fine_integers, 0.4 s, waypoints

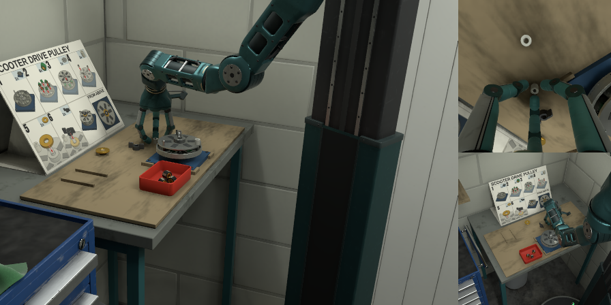R 154 -483 29, 0 0 -100, 63 78 0, 25, tips 0 -21 153, 18 10 152, -18 10 152. Base. Camera 1057 730 594, -66 -66 -37, -72 69 6
15412,-48328,2919,10425,29606,-4,2481,0,-2076,15275,1794,1036,15224,-1787,1032,15207,0,0,0

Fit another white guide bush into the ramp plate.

15414,-48354,2891,10425,29605,-3,798,0,-1200,15257,1086,621,15264,-1094,663,15237,-1,3,-2
